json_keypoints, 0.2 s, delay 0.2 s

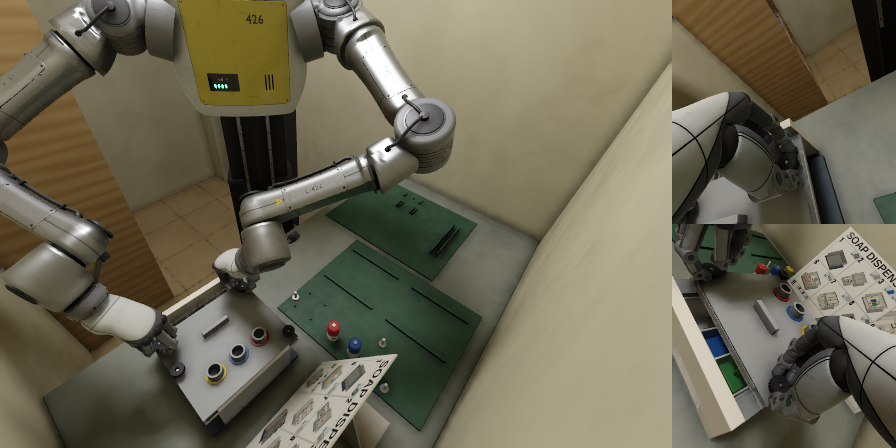R 566 -212 132, -1 -1 -100, 38 92 -1, 17, tips 16 35 134, 26 69 136, 7 69 135, -11 46 60. L 448 -47 131, 1 0 -100, 66 75 1, 18, tips 16 -33 134, 26 -67 135, 6 -67 135, -11 -46 60. Base. Camera 924 49 752, -72 18 -67, 19 98 6
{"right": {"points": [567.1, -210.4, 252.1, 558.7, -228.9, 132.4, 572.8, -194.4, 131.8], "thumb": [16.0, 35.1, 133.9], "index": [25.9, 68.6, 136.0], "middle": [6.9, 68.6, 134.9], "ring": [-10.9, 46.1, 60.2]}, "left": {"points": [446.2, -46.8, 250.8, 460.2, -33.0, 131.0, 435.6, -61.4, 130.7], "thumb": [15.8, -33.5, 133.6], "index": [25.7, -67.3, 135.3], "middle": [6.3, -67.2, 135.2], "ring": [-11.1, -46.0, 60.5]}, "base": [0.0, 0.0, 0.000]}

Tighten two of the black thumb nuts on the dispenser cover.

{"right": {"points": [565.7, -210.2, 251.8, 555.5, -214.7, 131.8, 576.5, -206.3, 131.8], "thumb": [16.9, 51.2, 128.6], "index": [23.9, 58.3, 132.7], "middle": [6.5, 61.0, 132.3]}, "left": {"points": [449.0, -49.7, 250.0, 460.5, -48.9, 130.0, 437.8, -49.9, 130.0], "thumb": [16.5, -48.0, 128.9], "index": [24.7, -57.3, 133.3], "middle": [5.8, -58.3, 131.4], "ring": [-11.0, -45.9, 60.5]}}
